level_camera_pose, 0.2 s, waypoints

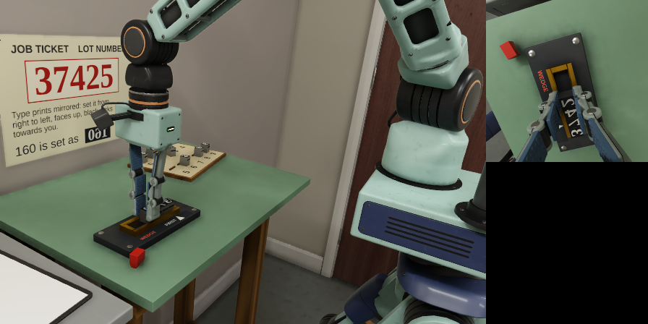R -141 325 634, 0 100 0, -86 0 50, 20. Base. Camera 377, 3 33 94, 99 -10 0
R465581408500600500414500550020 B500500500

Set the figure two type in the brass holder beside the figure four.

R465582409500600500414500550011
